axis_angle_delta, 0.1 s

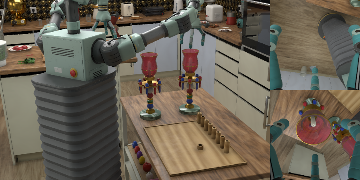R 568 -380 418, -6 4 -100, -77 63 7, 118, tips 0 -67 147, 58 34 147, -58 34 147. L 432 136 449, 0 0 -100, 0 -100 0, 142, tips 0 82 147, 71 -41 147, -71 -41 147. Base. Camera -1266 -1237 883, 77 53 -34, 55 -83 -4

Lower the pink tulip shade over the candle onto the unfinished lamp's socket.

right position: -1.1 -1.9 2.0; rotation: -0.52 0.48 0.70 0.1; gripper: 11.9; thumb: 0.0 0.0 0.0; index: 0.0 0.0 0.0; middle: 0.0 0.0 0.0
left position: 0.0 0.0 0.0; rotation: -0.64 -0.74 0.21 0.1
base: 0.0 0.0 0.0
